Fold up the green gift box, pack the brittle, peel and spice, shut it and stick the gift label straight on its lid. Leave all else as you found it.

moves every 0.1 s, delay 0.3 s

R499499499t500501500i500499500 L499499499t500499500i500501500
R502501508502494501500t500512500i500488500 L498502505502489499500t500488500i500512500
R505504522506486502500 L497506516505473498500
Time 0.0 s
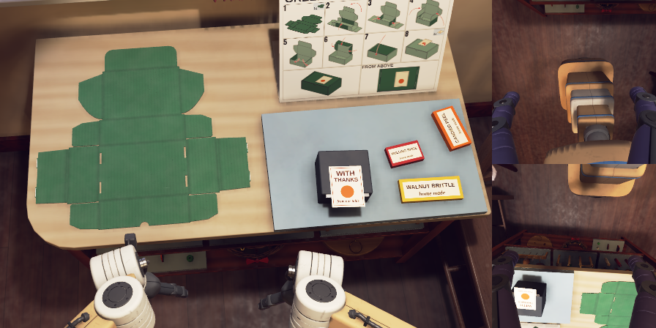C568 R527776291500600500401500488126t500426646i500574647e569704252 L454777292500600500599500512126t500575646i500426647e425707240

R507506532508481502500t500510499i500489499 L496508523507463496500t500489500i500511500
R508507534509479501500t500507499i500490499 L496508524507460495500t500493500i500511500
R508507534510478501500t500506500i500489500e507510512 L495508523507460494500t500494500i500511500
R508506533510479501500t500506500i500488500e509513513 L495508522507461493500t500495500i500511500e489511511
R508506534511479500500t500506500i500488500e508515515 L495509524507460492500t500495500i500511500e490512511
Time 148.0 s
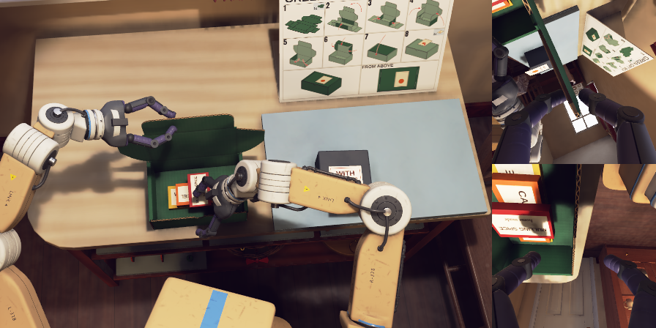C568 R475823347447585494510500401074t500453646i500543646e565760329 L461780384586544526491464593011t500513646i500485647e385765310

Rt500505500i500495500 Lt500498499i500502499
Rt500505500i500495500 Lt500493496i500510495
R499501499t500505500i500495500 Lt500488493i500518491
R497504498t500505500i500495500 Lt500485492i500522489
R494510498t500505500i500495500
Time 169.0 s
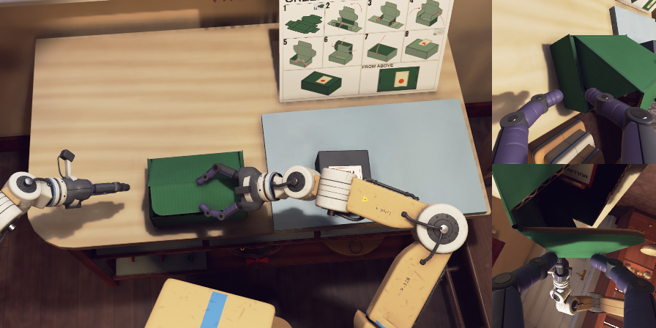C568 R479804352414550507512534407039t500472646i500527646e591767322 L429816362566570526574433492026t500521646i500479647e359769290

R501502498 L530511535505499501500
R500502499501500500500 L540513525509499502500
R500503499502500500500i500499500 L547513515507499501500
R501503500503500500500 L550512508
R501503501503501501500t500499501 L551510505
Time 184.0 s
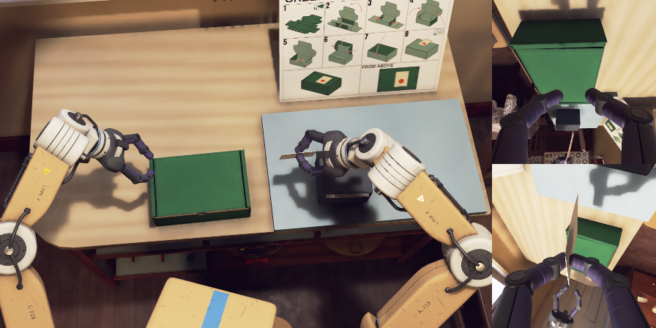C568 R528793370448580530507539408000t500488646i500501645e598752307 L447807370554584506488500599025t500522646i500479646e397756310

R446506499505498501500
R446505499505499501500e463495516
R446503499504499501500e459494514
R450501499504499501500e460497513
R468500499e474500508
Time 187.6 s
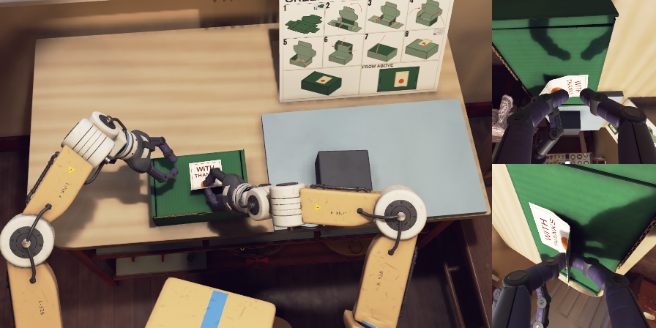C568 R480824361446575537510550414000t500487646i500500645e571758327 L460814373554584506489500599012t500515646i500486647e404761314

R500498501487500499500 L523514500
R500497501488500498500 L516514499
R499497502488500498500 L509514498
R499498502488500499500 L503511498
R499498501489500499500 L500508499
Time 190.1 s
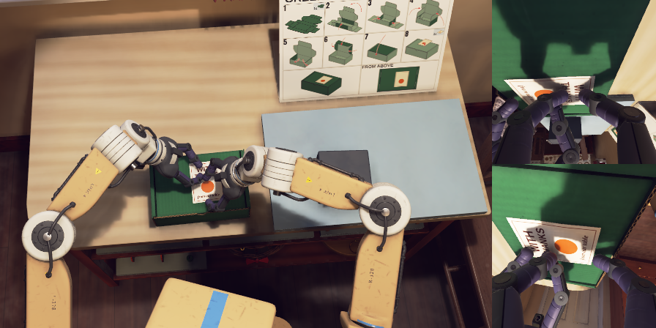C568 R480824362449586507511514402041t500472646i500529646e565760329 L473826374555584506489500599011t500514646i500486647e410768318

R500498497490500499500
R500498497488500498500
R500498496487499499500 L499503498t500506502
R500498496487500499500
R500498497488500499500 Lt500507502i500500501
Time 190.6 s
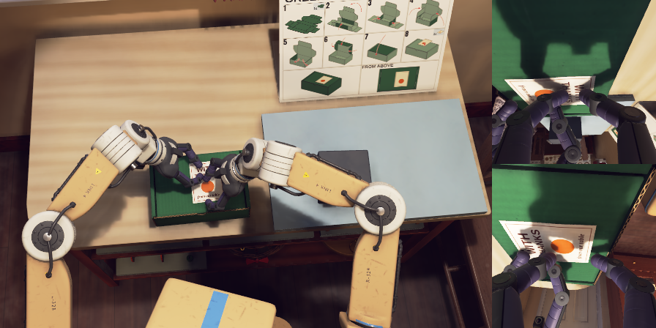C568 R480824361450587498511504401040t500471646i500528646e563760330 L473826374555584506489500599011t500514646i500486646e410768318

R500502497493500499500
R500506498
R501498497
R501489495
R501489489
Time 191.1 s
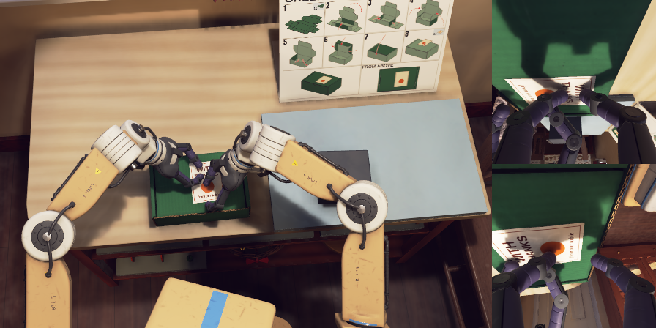C568 R480825359452586481511485402040t500471646i500528646e555761331 L473826374555584506489500599012t500515646i500486647e410768318

R501495484
R501501484
R501506487
R501508493499500500500
R501508497
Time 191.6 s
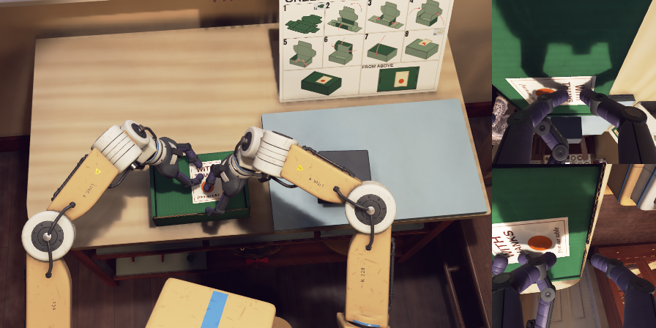C568 R481822354452586482511485402040t500471646i500528646e559760330 L473826374555584506489500599012t500515646i500486647e410768318

R500505499
Lt500507503
R500502498
hold
Rt500500501
hold
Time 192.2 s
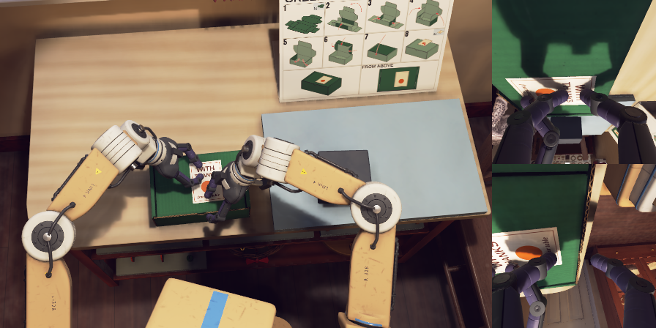C568 R481825352451585481511485402040t500472646i500528646e561763331 L473826374555584506489500599012t500515646i500486647e410768318

R500500498t500493501i500507500 L499502499t500513502i500495500
R500493498t500487500i500510500 L499493499t500527501i500483500
R501484499t500486500 L498483498t500537499i500477500
R505479499501500500500t500493500 L492477493501500501500t500521498
R511479499503499500500t500499500 L483478488502500501500t500502498
R520481501505499501500t500502500e517486490 L474481484503500501500t500492500
R528484503506500501500t500502500i500501500e526489489 L469484482503500501500
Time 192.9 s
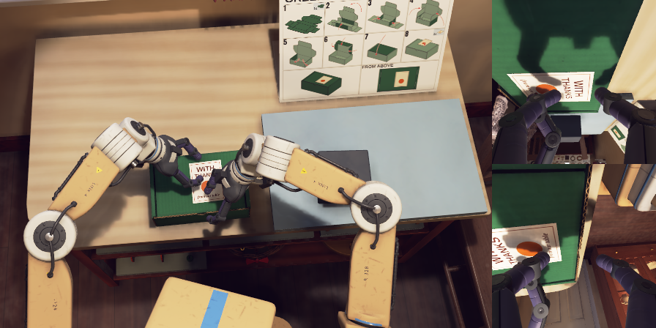C568 R481822352452585481511484402058t500461646i500535647e561761330 L473823374554584506489500599050t500539647i500473647e412766317

R532484503507500501500t500502500 L467484481504500501500t500496500
R532484504507500501500 L467485481504501501500t500498500
R531485504507500501500 L467485481503501502500
R531484503507500500500 L466484481503500502500
R532484503507500500500 L467484482503500502500e474489478
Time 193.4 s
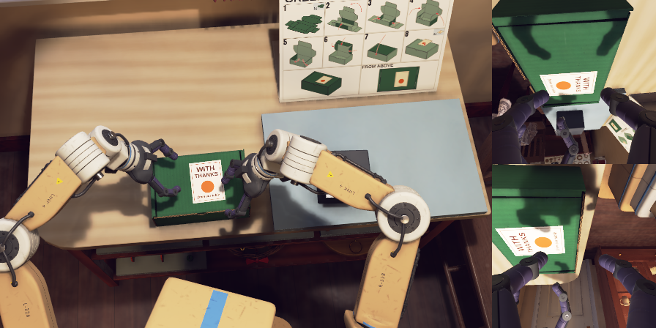C568 R493813354450586490511495401060t500461646i500538646e573755324 L459812367552584512488493599061t500540646i500462647e393761311

R531484504507500500500 L467484482503500502500e475489476
R532485504507500500500 L467484482503500501500e477492477
R531485503507500500500 L467484482503501501500e479491475
R531485503507500500500 L468484482503501502500e482492475
R529485503507500500500 L470485482503500502500e484493475
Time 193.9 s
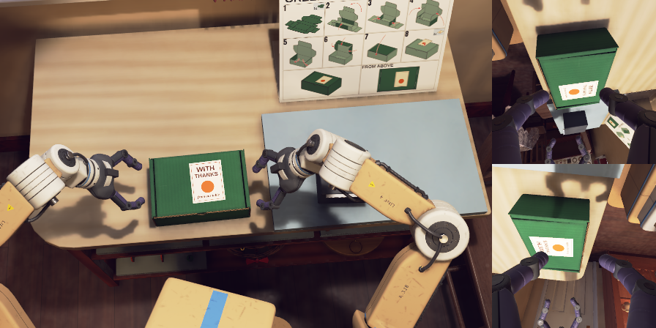C568 R511804358449586502511509401060t500461646i500538646e587752316 L441804357550585519488485598059t500538646i500462647e375757299

R517490502505500499500 L482491489
R505496500 L494497496500500501500
hold
hold
hold
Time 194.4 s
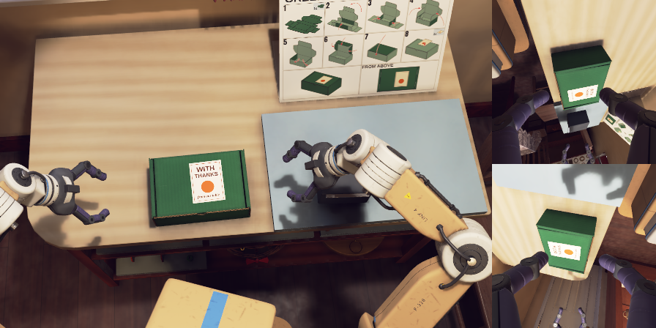C568 R526797360448584512511521403060t500461646i500538646e596751308 L425797349548584523489479597059t500538646i500462647e365753286

hold
L501498499
L501498500
hold
hold
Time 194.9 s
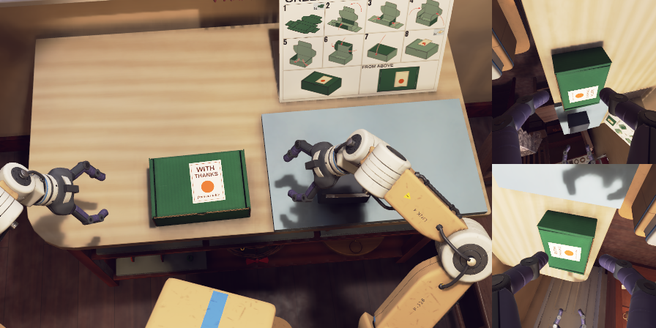C568 R526797360449585512511521403060t500461646i500538646e596751308 L425797349548585523489480597059t500538646i500462647e365753286

hold
hold
hold
hold
hold
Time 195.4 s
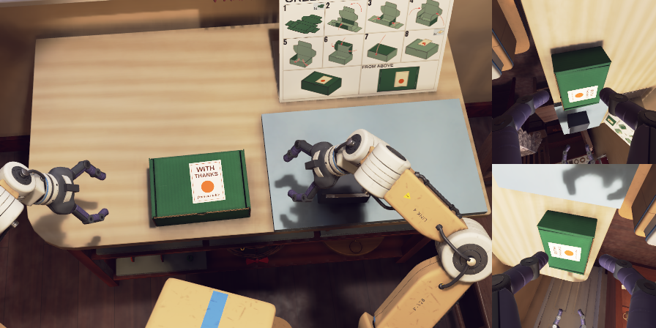C568 R526797360449585512511521403060t500461646i500538646e596751308 L425797349547585523489480597059t500538646i500462647e366753286

hold
hold
hold
hold
hold
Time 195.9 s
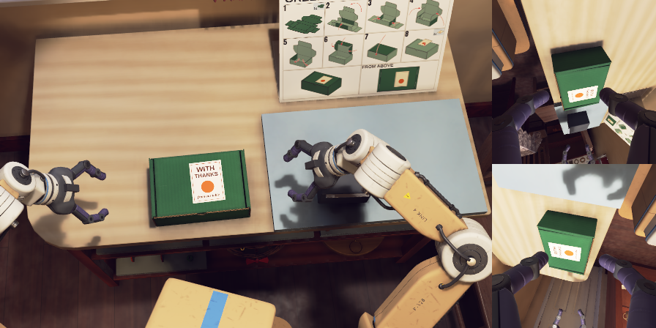C568 R526797360449585512511521403060t500461646i500538646e596751308 L425797349548585523489480597059t500538646i500462647e366753286

done
